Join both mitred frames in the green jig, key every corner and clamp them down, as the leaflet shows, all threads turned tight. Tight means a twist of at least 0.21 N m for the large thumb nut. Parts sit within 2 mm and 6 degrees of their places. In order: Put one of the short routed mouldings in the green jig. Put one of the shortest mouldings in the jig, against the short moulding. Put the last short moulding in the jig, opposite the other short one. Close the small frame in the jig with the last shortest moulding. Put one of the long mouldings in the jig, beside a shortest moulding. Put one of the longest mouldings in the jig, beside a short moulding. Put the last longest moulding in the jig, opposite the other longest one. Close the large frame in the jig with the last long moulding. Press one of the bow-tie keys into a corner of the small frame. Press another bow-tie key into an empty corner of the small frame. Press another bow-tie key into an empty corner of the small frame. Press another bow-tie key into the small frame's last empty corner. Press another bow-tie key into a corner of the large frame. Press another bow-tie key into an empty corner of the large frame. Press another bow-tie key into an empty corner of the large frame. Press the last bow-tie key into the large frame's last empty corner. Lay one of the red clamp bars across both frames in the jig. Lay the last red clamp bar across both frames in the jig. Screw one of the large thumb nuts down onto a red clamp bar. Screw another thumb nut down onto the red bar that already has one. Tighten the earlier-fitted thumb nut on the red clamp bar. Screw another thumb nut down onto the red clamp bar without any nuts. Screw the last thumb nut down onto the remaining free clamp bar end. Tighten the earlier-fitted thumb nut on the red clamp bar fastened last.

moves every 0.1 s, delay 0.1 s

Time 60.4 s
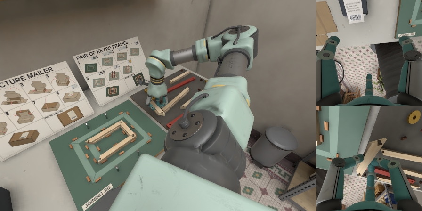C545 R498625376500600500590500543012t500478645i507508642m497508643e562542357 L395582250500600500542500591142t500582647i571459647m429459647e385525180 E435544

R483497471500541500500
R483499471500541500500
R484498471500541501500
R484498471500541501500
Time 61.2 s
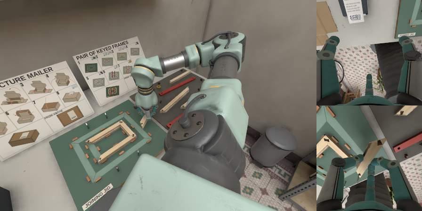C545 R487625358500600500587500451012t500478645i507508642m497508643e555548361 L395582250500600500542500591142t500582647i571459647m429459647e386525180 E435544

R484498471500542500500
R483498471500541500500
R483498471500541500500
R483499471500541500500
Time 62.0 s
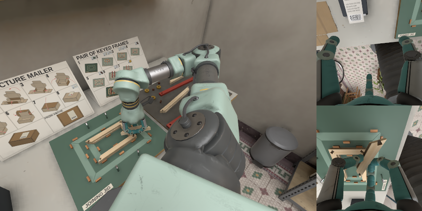C545 R474625339500600500508500400012t500478645i507508642m497508643e539560365 L396582250500600500542500591142t500582647i571459647m429459647e386525180 E435544

R476498472500541500500e460522504
R474498472500542500500
R470499472500542500500
R465499473500541500500
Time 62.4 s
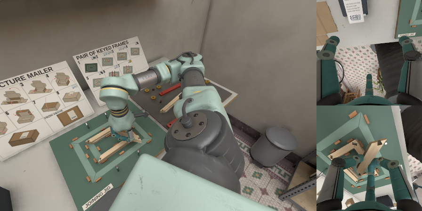C545 R465625330500600500461500408012t500478645i507508642m497508643e525568366 L396582250500600500542500591142t500582647i571459647m429459647e386525180 E435544

R455499477500537500500
R446499482500532500500
R440500491500522500500
R439503498
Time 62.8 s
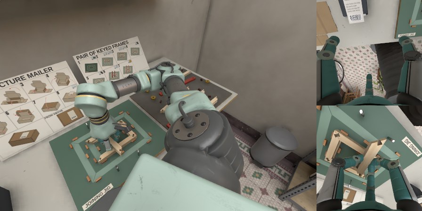C545 R448625324500600500428500430012t500478645i507508642m497508643e505576363 L396582250500600500542500591142t500582647i571459647m429459647e386525180 E435544

R446510503
R456517504
R471520503
R484520501
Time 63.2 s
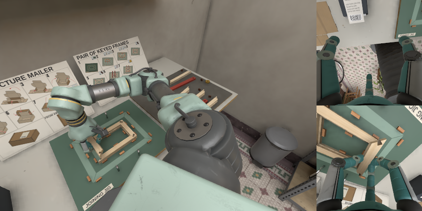C545 R432630325501600500426500433012t500478645i507508642m497508643e493579359 L396582250500600500542500591142t500582647i571459647m429459647e386525180 E435544

R494515500
R498508499
hold
R501500499
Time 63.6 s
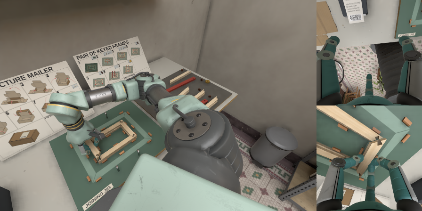C545 R430634325500600500426500432012t500478645i507508642m497508643e492582358 L396582250500600500542500591142t500582647i571459647m429459647e386524180 E435544

hold
hold
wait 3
R498501498504502496500e485493497
R496503497509503492500e472486495
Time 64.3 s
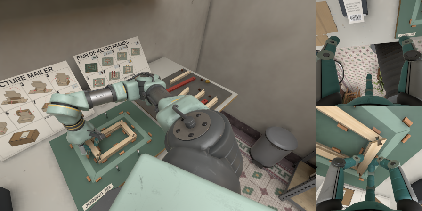C545 R430635325501600501426501433012t500478645i507508642m497508643e491582358 L396582250500600500542500591142t500582647i571459647m429459647e386525180 E435544

R494505497512504489500e461481491
R495506497512503488500e461480490
R497506498509502491500e471486491
R500507499e483492494
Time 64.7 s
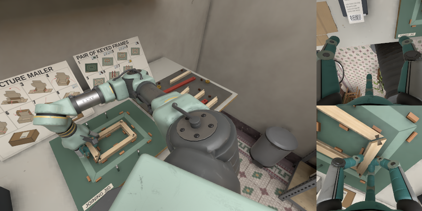C545 R429637325514598513425519437012t500478645i507508642m497508643e480575355 L396582250500600500542500591142t500582647i571459647m429459647e387524180 E435544

R502506500e494497498
R503505500e499498500
R502504500
R502503500
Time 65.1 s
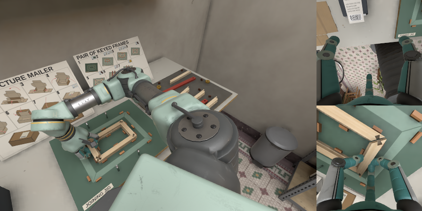C545 R429639325515598515425521437012t500478645i507508642m497508643e479574355 L396582250500600500542500591142t500582647i571459647m429459647e386524180 E435544

R501502499
R501501499
R500500499
R500500499499500501500
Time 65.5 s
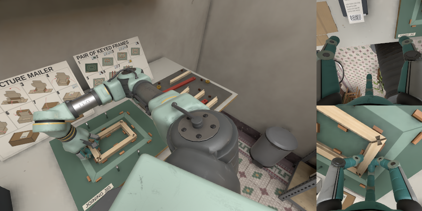C545 R429640326515598515425521437012t500478645i507508642m497508643e479575355 L396582250500600500542500591142t500582647i571459647m429459647e386525180 E435544

R500501499497500503500
R502501500495500506500
R502502500494500507500
R502502500494500507500
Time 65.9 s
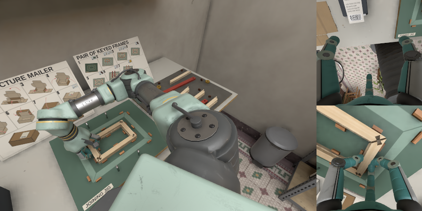C545 R429641326510599510424514437012t500478645i507508642m497508643e483577356 L396582250500600500542500591142t500582647i571459647m429459647e386525180 E435544

R501501500496500505500
hold
hold
hold
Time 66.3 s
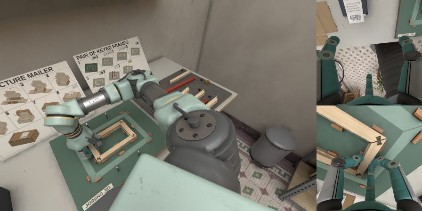C545 R429642326506600507423509436012t500478645i507508642m497508643e486578357 L396582250500600500542500591142t500582647i571459647m429459647e386525180 E435544

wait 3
Rt500516493i486490490m514488489
Rt500501500i499500500m501500500
Rt500498500i501501500m499501500
Rt500497500i502501500m498501500
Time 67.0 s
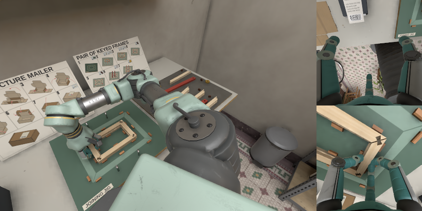C545 R429642326506600507423509436015t500476646i508509643m495509644e486578358 L396582250500600500542500591142t500582647i571459647m429459647e386525180 E435544

R501500499t500497499i503501499m497501499
Rt500492500i510505501m488505501
Rt500489501i514506503m482506502
Rt500488501i513505503m483505502
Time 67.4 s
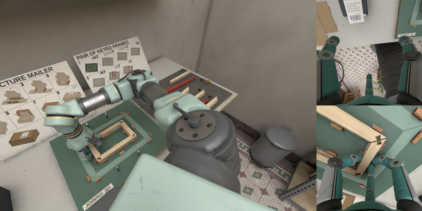C545 R429642326506600507424509436032t500468646i517513644m486513645e486578357 L396582250500600500542500591142t500582647i571459647m429459647e386525180 E435544

Rt500494501i509503502m489503502
Rt500502500i505501501m494501501
R501491499t500507500m495501501
R501480499t500506500i502500501
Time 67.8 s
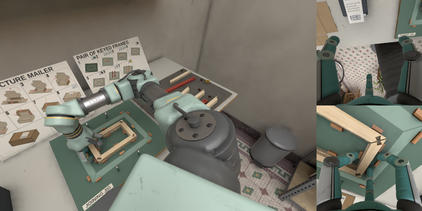C545 R429641326506600506424509436046t500466646i525515646m476515646e486578358 L396582250500600500542500591142t500582647i571459647m429459647e386525180 E435544

R506468503500502500500m496500501
R516461510500505501500m499500500
R529464519500510501500
R541473527500514501500
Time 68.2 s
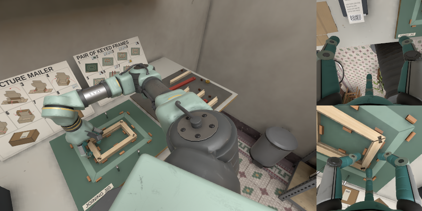C545 R434630329505600506420508440046t500469646i527515647m473516646e491572361 L396582250500600500542500591142t500582647i571459647m429459647e387525180 E435544

R550484534500517501500
R554492537500518501500
R556497539500519502500
R556498539501519502500
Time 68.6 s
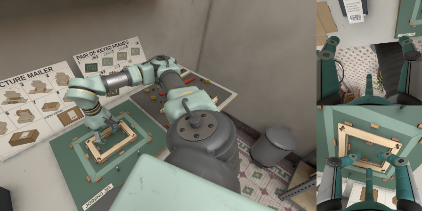C545 R451627341505600505410506458046t500469646i527515647m473516646e512568366 L396582250500600500542500591142t500582647i571459647m429459647e386525180 E435544

R556498539501519502500
R556498538501519501500
R556498538500519501500
R557498538500519501500
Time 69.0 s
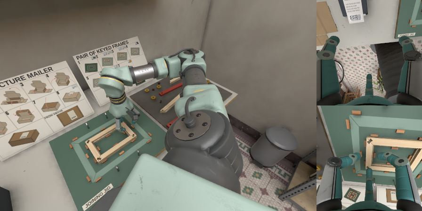C545 R469627355504600504402505479046t500469646i527515647m473516646e536561366 L396582250500600500542500591142t500582647i571459647m429459647e386525180 E435544

R557498539500519502500
R557498539500519502500
R556498539500519501500
R556498538500519501500e540470482
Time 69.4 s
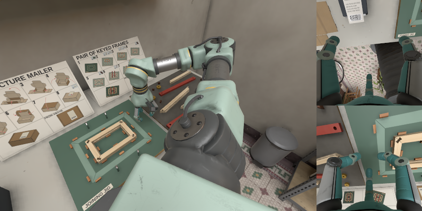C545 R488627368503600503400503502046t500469646i527515647m473516646e555548361 L396582250500600500542500591142t500582647i571459647m429459647e386525180 E435544

R556498538500519501500e534475482
R556498539500519502500e530478482
R557498539500519501500e526482483
R557499539500519501500e523486484
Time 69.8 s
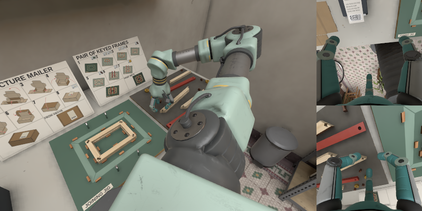C545 R507627382502600502403501524046t500469646i527515647m473516646e566540354 L395582250500600500542500591142t500582647i571459647m429459647e386525180 E435544

R557499538500519501500
R556498538500519501500
R556498538500519501500
R556498539500519501500
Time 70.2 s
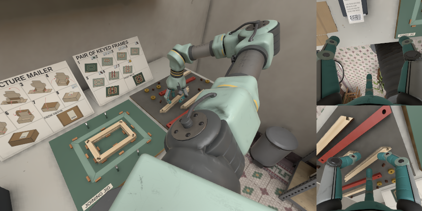C545 R526626395501600501411500545046t500469646i527515647m473516646e571537350 L395582250500600500542500591142t500582647i571459647m429459647e386525180 E435544

R555499538500519501500
R554501537500518501500
R549506533500516501500
R543512529500514500500
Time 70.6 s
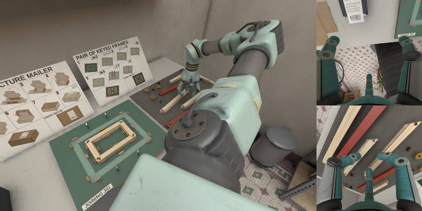C545 R544627408500600500423500563046t500469646i527515647m473516646e571538350 L395582250500600500542500591142t500582647i571459647m429459647e385525180 E435544

R532516521501511500500
R520518513501507500500
R510516506
R505510502
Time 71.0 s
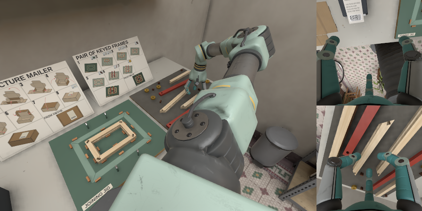C545 R553634414499600500429499571046t500469646i527515647m473516646e568542353 L395582250500600500542500591142t500582647i571459647m429459647e385525180 E435544

R502505500
hold
hold
R500498498500501500500
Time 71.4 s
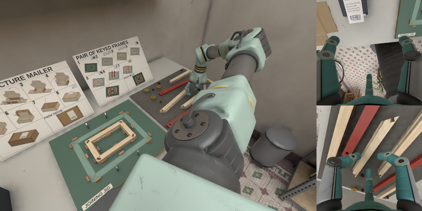C545 R553635415499600501429499571046t500469646i527515647m473516646e568543353 L395582250500600500542500591142t500582647i571459647m429459647e385525180 E435544

hold
hold
hold
R500505499
R500512499500501499500
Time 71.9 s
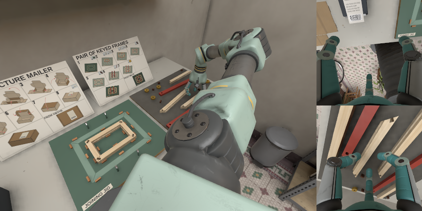C545 R553635415499600500430499571046t500469646i527515647m473516646e568543353 L395582250500600500542500591142t500582647i571459647m429459647e385525180 E435544

R500517499
R500518499
R500515499
R501512498
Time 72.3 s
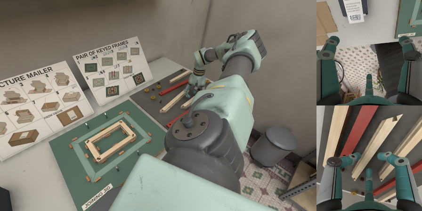C545 R553641415500600500431500572046t500469646i527515647m473516646e565546355 L395582250500600500542500591142t500582647i571459647m429459647e386525180 E435544

R501507498
hold
hold
hold
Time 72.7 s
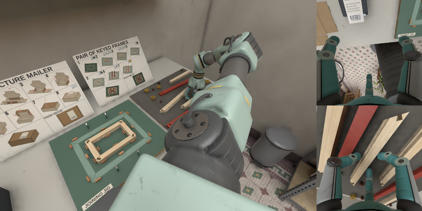C545 R553644415500600500431500572046t500469646i527515647m473516646e564547356 L395582250500600500542500591142t500582647i571459647m429459647e385525180 E435544

Rt500504500i496498500m503498500
Ri495497500m504498500
Rt500504500
Rt500504500i495497500m504498500
Rt500504500i495497500m504498500
